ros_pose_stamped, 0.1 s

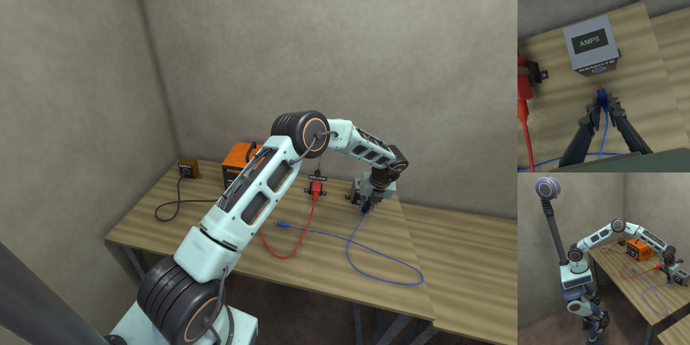R 638 -317 57, 29 3 -96, 12 -99 0, 16. Base. Camera -96 -191 700, 74 31 -60, 38 -93 -1
pose: {position: {x: 0.6378, y: -0.3170, z: 0.0575}, orientation: {x: -0.987, y: -0.060, z: -0.146, w: 0.008}}
gripper: {position: 0.0159}
base: {forward: 0.0000, left: 0.0000, turn_left: 0.000}

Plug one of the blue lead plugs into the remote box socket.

pose: {position: {x: 0.6374, y: -0.3168, z: 0.0573}, orientation: {x: -0.987, y: -0.061, z: -0.146, w: 0.008}}
gripper: {position: 0.0000}
base: {forward: 0.0002, left: 0.0000, turn_left: 0.000}
